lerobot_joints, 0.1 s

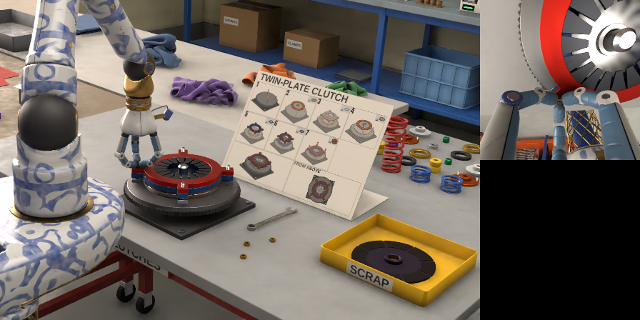R joints -48 31 -31 122 28 34 121, 413 147 103, -1 0 -100, -56 -83 1, 9, tips 0 -12 132, 11 6 132, -12 6 133. Torso joints 594. Base. Camera -734 -1134 822, 71 60 -37, 66 -75 6
{"j1.pos": -48.4, "j2.pos": 31.3, "j3.pos": -30.6, "j4.pos": 121.8, "j5.pos": 28.2, "j6.pos": 34.5, "j7.pos": 121.4, "grip.pos": 6, "thumb_x.pos": 0.0, "thumb_y.pos": -12.5, "thumb_z.pos": 132.4, "index_x.pos": 10.6, "index_y.pos": 5.9, "index_z.pos": 132.0, "middle_x.pos": -11.7, "middle_y.pos": 5.5, "middle_z.pos": 133.0, "t1.pos": 593.9, "forward.pos": 0.0, "left.pos": 0.0, "turn_left.pos": 0.0}

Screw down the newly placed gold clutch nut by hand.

{"j1.pos": -53.4, "j2.pos": 32.7, "j3.pos": -36.4, "j4.pos": 122.1, "j5.pos": 33.4, "j6.pos": 35.5, "j7.pos": 140.4, "grip.pos": 7, "thumb_x.pos": 0.0, "thumb_y.pos": -13.4, "thumb_z.pos": 132.2, "index_x.pos": 11.6, "index_y.pos": 6.4, "index_z.pos": 132.0, "middle_x.pos": -12.2, "middle_y.pos": 6.6, "middle_z.pos": 133.0, "t1.pos": 594.0, "forward.pos": 0.1, "left.pos": 0.0, "turn_left.pos": 0.0}
